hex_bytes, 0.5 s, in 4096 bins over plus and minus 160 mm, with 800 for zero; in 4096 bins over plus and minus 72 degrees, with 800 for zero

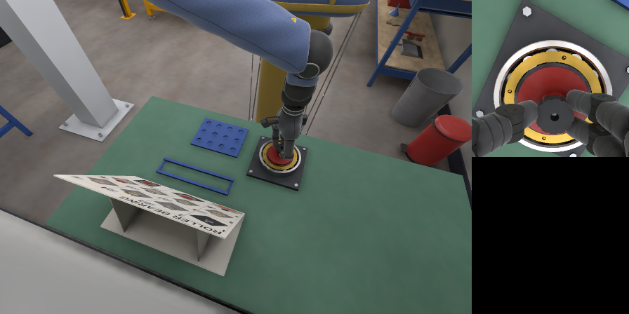R 157 612 449, 1 100 1, -9 -1 100, 26, tips 0 -23 176, 15 25 178, -15 27 178. Base. Camera 707, 0 83 56, 100 0 0

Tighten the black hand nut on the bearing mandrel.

825819805810803DBEECD800800800800800800800800800800800800
